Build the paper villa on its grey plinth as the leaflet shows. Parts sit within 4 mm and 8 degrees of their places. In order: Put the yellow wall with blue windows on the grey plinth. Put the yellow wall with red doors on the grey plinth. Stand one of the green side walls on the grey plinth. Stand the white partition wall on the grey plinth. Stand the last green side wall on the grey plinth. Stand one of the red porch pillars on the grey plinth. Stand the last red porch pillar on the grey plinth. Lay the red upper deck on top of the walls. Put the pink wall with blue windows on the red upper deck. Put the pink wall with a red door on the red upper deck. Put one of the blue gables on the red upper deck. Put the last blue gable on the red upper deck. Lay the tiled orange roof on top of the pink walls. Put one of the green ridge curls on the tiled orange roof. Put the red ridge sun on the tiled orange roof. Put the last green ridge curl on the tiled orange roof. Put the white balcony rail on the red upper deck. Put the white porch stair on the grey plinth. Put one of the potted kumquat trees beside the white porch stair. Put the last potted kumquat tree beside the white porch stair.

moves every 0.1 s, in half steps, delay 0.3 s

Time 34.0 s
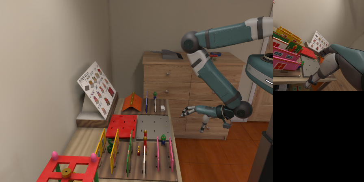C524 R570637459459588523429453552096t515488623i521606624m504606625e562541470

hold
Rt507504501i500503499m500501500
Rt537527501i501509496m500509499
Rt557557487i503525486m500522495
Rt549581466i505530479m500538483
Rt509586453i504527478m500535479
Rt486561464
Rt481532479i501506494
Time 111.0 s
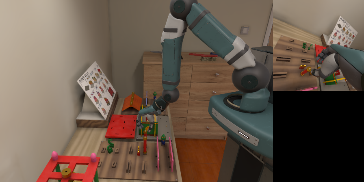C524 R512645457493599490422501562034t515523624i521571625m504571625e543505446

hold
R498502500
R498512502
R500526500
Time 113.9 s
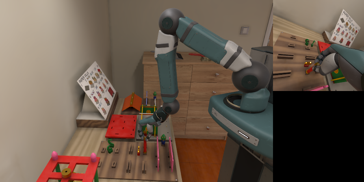C524 R512656456492599489422501563010t516534624i521558625m504560625e536517449

R502446502
R504430506500502500500
R510422518500506500500
R518422532500512500500
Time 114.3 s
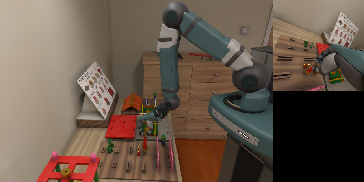C524 R512646457492599490423500563010t516534624i521558625m504560625e541508447

R531430548500516500500
R541442563500522500500
R549460573500526500500t500514495i500492497m500493497
R555476579500528500500t501516494i500491497m500492497
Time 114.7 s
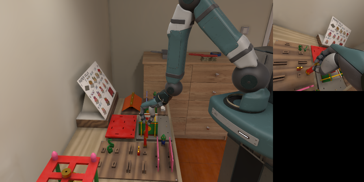C524 R516632463491599490428500569010t516534624i521558625m504560625e556493443

R559494579500528500500t501518493i499490496
R563510577500528498500
R561528571500526498500t501516494m501491496
R553546559500522500500
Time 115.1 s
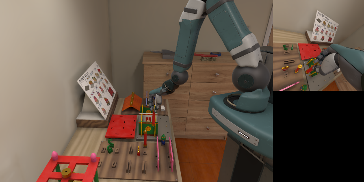C524 R527626479488599492443500583009t516535623i521557625m504561625e567489447

R539562541500516500500
R526574526500510500500
R514574514
R506568506t501514495i500493497m500492496
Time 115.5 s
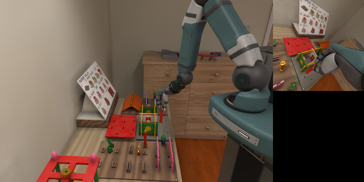C524 R537635491487599493458501591009t515535623i521557625m504561625e567496459

R504554502502500500500t500512496i500494498m500493497
R502538500t500511496i500495498
R502522500
hold
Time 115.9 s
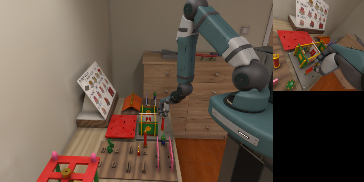C524 R539650493487599494459501591009t515534623i521557625m504560625e561509470

hold
hold
hold
R498506502502498498500
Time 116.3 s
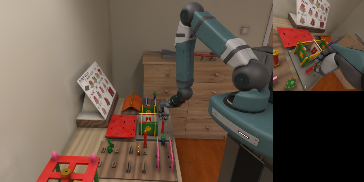C524 R539652493487599494459501591010t515534623i522557624m504560625e560512472

R498510502502494496500
R498514502502494496500
R500516500502494498500
R500514500502496498500
R500512502
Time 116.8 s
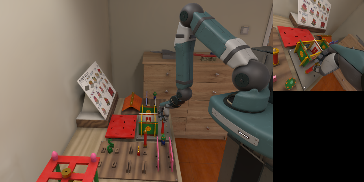C524 R539654493490599495457500590010t515534623i522557624m504560625e559514473

R500508500
hold
hold
R500504500
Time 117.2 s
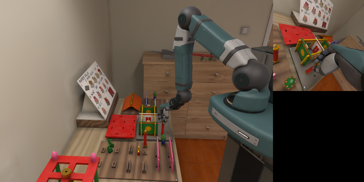C524 R539657493491599495455500589010t515534623i522557624m504560625e558517474

R500508500
hold
hold
hold
Rt500506498i499497499m500496498
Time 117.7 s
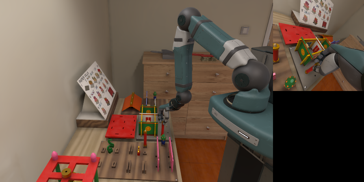C524 R539658493491599495455500589010t515534623i522557624m504560625e558518475

Rt500501500i500499500m500499500
Rt500498500i500502500m500502500
Rt500497500i500504500m500504500
Ri500503500
hold
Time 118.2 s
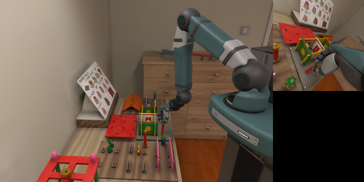C524 R539658493491599495455500589012t515532624i521558625m504561626e558518475

Ri500503500m500501500
Rt500499501i500504501
Rt500498501
hold
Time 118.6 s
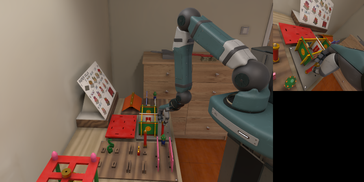C524 R539658493491599495455500589018t515530623i521562625m504565625e558518475

hold
R500488500t500493500i500506500m500507500
R498474498
R498460498500498500500t500495500i500505500
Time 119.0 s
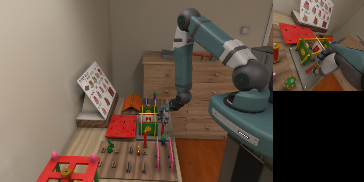C524 R539658493491599495455500589021t515529624i521565626m504565625e558518475

R494454494500496500500
R480452484502490498500
R462456473502482496500
R443466457502472494500
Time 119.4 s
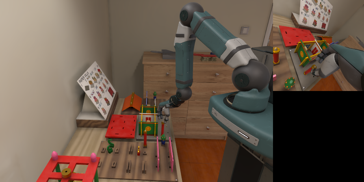C524 R538650492491599495454500589034t515523624i521571626m504572625e560510470

R429474445504464494500
R425486437506462494500
R427496435504462496500
R437506441504468496500
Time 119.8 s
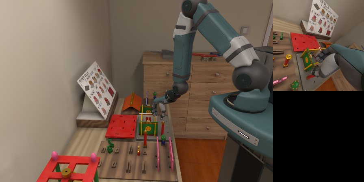C524 R527642484495600496437500578034t515522624i521571626m504572625e557502460

R451516451504476498500
R470520468502484498500
R486518482
R494510492500498500500
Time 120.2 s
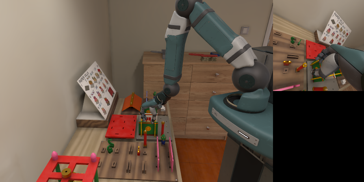C524 R515643472499600500420500561034t515522624i521571626m504572625e549503452

R498504496
hold
hold
R500514498
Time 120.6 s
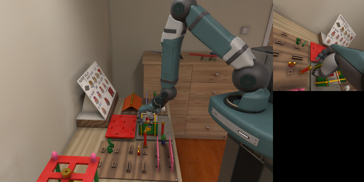C524 R513646470500600500418500558034t515522624i521571626m504572625e546506451

R500528498
R500538500
R500540500
R500536498
R500528498
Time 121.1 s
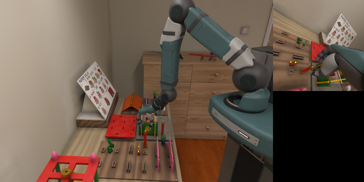C524 R513650470500600500418500558034t515522624i521571626m504572625e543510453

R500516500
R500504500500500500500
hold
hold
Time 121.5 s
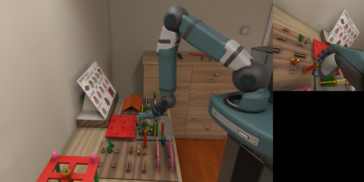C524 R513657470500600500418500558034t515522624i521571626m504572625e540516456

Rt500507500i500493500m500494500
Rt500513500i500487500m500488500
Rt500512500i500487500m500488500
Rt500505500i500493500m501494500
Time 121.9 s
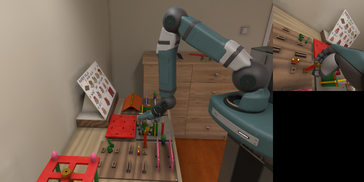C524 R513657470500600500418500558031t515524624i521570626m504570625e540516456

Ri500497499m501499499
Rt501508497i499494497m500498498
Rt502517494i499490496m500495498
Rt502515495i499491497
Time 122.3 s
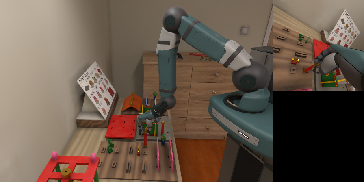C524 R513657470500600500418500558013t515532625i522559626m504561626e540516456

Ri499491497
hold
hold
R500492500
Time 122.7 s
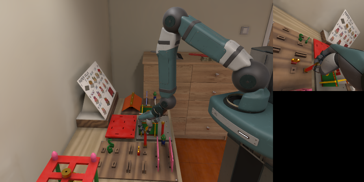C524 R513657470500600500418500558010t515534624i521558625m504561625e540516456

R500480500
R502464500
R500452500
R500436500
R500424502
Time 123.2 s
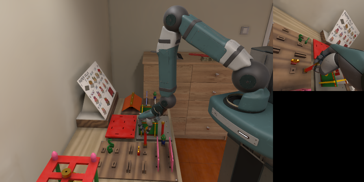C524 R513654470500600500418500558010t515534624i521557625m504561625e542512454

R502424514500504500500
R506430530500508500500
R513438552500512500500
R517446572500516500500
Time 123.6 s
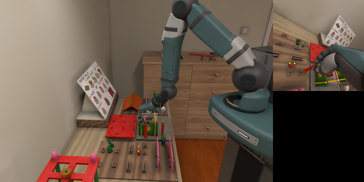C524 R513640470500600500419500558010t515534624i521557625m504561625e552499448

R521458586500520500500
R527468594500522498500
R532480598500522498500t500514495m500494497
R536488597500522500500t501516495i499490497m500493497
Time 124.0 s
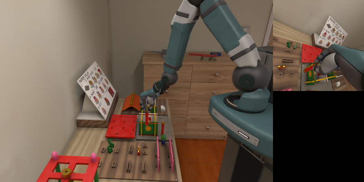C524 R516626485500600500427500568010t515534624i521557625m504561625e563491448

R539496595502522500500t501518494i499488496m501492497
R544500597502520500500t501518493i499488495
R545508595502520500500
R547516591502520500500m500492496
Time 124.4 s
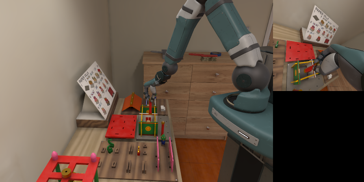C524 R522623503500600499437501578009t515535624i521557625m503561625e568492454

R549524587500518500500
R551532585500516498500
R547542575502514500500
R541554561502512500500
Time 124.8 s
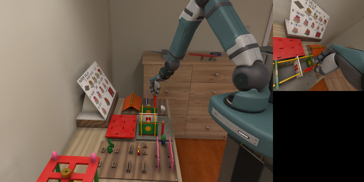C524 R531625523500600500450500586009t514535624i521556625m504561625e571497464

R529562540502508500500
R518568522502506500500
R510568510
R504562504t502512496i500494498m501494498
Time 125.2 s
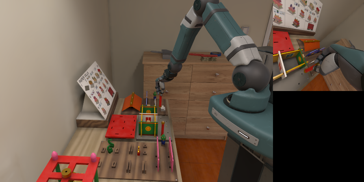C524 R541637538500600500459501591009t514535624i521556625m503561625e573507475

R502546500
R500530498500500500500
R500514500
R500504500
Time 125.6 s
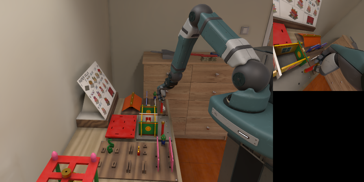C524 R542650540500600500460500592009t514534624i521556625m504561625e571517482

hold
hold
R498510500504498500500
R498520502506498500500
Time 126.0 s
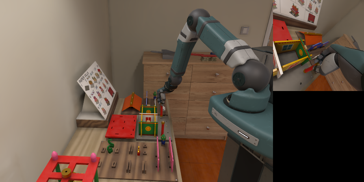C524 R542653540500600500460500592009t514534624i521557625m504561625e570519482

R498520502
R500516500
R500508498500500500500
hold
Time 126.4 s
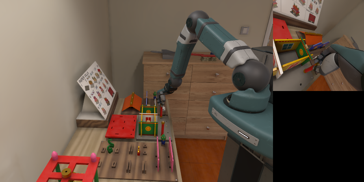C524 R541656540500600502459498591009t514534624i521557625m504561625e570522484

hold
R500506500
R500510500502500500500
hold
R500502500
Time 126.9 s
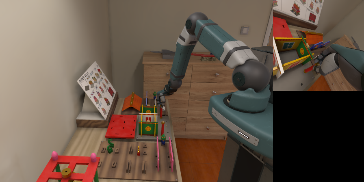C524 R541657540500600502459498591009t514534624i521557625m504561625e569523484

hold
hold
Rt502509497i500495498m500495497
Rt501503499i500498499m500498499
Rt500499500i500501500m500501500
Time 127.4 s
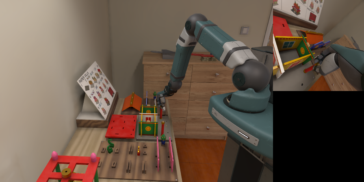C524 R541658540500600503459497591009t514534624i521557625m504561625e569524485

Rt499497500i500503500m500504500
Rt500496500i500505500m500505500
Rt500497500
Ri500505500m500501500
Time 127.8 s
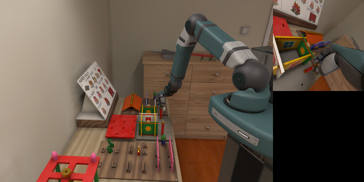C524 R541658540500600503459497591012t515533624i522558625m504562625e569524485

hold
hold
Rt501499500
hold
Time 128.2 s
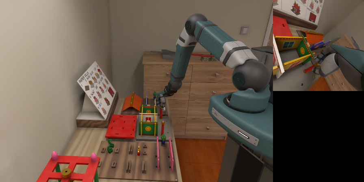C524 R541658540500600503459497591020t514529624i522564625m504566625e569524485

Ri499501500
hold
R500498500
R500486498
R500474498
R500470498
R500474498
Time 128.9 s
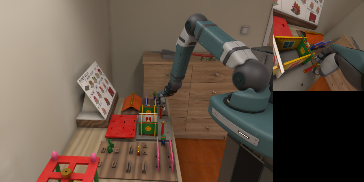C524 R541658540500600503459497591022t515529624i521566625m504566625e569523484

R500484500
hold
hold
hold
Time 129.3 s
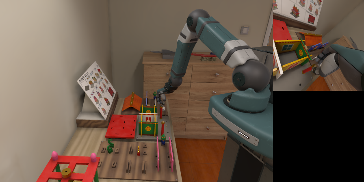C524 R541652540500600503459497591022t515529624i521566625m504566625e570519482

Rt504501501i501504501m500501501
Rt527514497i502524501m500513504
Rt546532485i504552492m500538504
Rt545549469i504561480m500566490
Rt520556458i504550472m501565478
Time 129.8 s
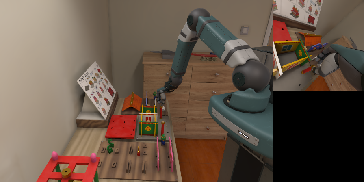C524 R541652540500600503459497591025t524531624i522574626m504569627e570519482

Rt496546463i502527479
Rt486528478
Rt490509494i499500500m500503498
Rt496495505i493478519m499482511
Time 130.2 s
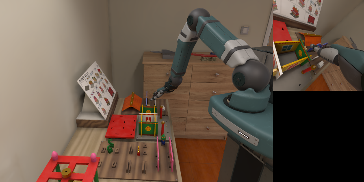C524 R541652540500600503459497591034t568593582i526639601m504643612e570519482

Rt495479513i490445529m499429513
Rt486466512i493420522m501404479
Rt473457503i497435508m503427456
Rt471462496m502469455
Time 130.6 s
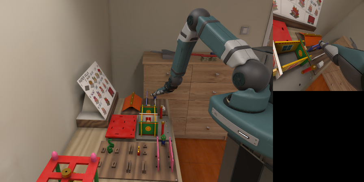C524 R541652540500600503459497591008t556595582i520618618m503618623e570519482

Rt479474493i501486497
Rt489488497i500497499
Rt497498498i500497499
R498494500t499499499i500497499
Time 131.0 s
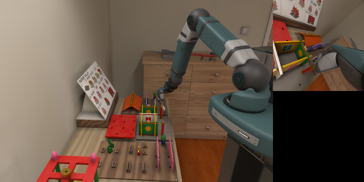C524 R541652540500600503459497591000t524546583i517552626m506544575e570519482

R496482498500498498500t499499498
R490466494496494496500
R478452488492490492500t499500499
R460446479488482488500
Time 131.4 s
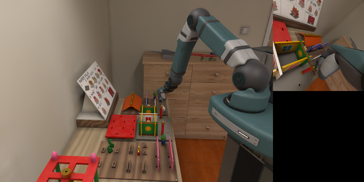C524 R541649539500600502458498591000t522544581i517548624m506543574e570517481

R440446469484474482500
R427452461480466478500
R419458457476462474500
R415464453476460474500
